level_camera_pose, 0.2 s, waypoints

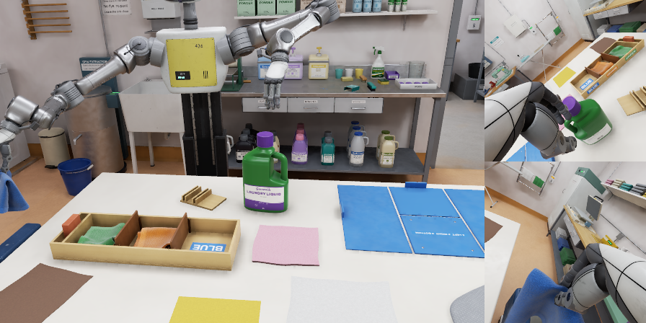R -823 530 1190, -8 99 -11, -60 -14 -79, 4, tips 16 34 136, 21 55 136, 6 54 136, -11 52 132. L 94 382 1412, 0 100 0, 28 0 96, 30, tips 15 -28 134, 24 -73 136, 6 -74 135, -11 -74 131. Base. Camera 746, -1 40 92, 100 4 0
R294633547492599489440486421004t500500500i500500500m500500500r500500500 L523596603500600500528500596030t500500500i500500500m500500500r500500500 B500500500

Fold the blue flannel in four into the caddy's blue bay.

R295632547491599489439486422000t503528490i500485494m500492496r500501500 L524596603500600500528500596030 B525538558
